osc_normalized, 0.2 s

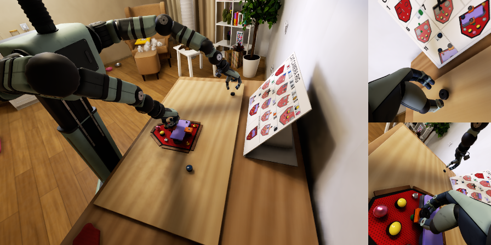R 441 40 69, -1 0 -100, 53 85 -1, 17, tips 12 25 104, 20 55 105, 5 54 104, -8 34 50. L 667 410 64, 0 0 -100, -94 -34 0, 34, tips 12 -16 105, 20 -63 105, 6 -62 106, -8 -34 55. Base. Camera 743 -467 590, -31 68 -66, 94 32 -11

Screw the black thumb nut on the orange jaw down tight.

[-0.002, -0.001, -0.005, -0.004, 0.006, -0.565, 0.94, -0.004, -0.029, 0.014, 0.005, 0.014, 0.002, 0.000, 0.014, 0.008, 0.000, 0.006, -0.012, 0.000, 0.000, 0.000, 0.000, 0.000, 0.000, 0.16, 0.000, 0.000, 0.000, 0.000, 0.000, 0.000, 0.000, 0.000, 0.000, 0.000, 0.000, 0.000, 0.000, 0.000, 0.000]
